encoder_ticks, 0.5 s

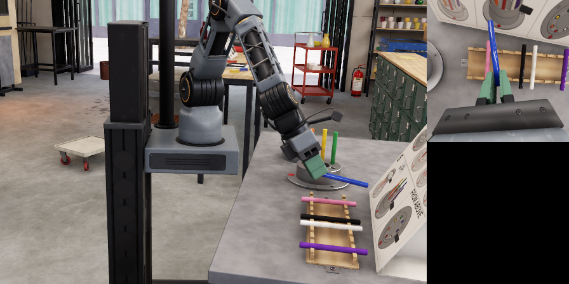R joints 66 27 108 51 33 69, 336 -429 960, 52 -15 -84, 2 -98 18, 11. Torso joints 507. Base. Camera 60 -1481 1330, 3 96 -28, 100 -2 3
2800,2361,3275,2626,2421,2833,11,507,0,0,2048

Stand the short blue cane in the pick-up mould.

2691,2294,3263,2262,2413,3061,0,507,0,0,2048
